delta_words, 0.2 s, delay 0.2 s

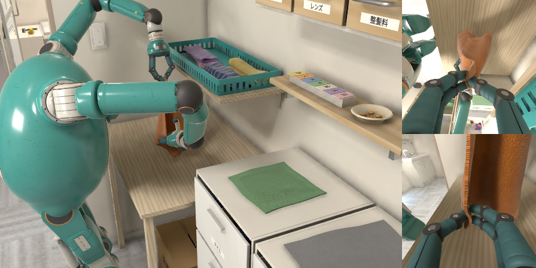R -151 729 1476, -47 38 80, 86 0 51, 0, tips 0 -8 143, 12 9 145, -12 8 145. L -159 514 1569, 14 93 -35, 92 1 39, 0, tips 0 6 143, 12 -8 145, -12 -8 146. Base. Camera 868, -1 43 90, 100 3 0

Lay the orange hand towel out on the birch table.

R right 1 up 2 near 2 tipnear 1 cw 2 tipright 3t500511495i500490496m500491497 L away 1 tipaway 0t500490495i500509496m500510496 B500500500
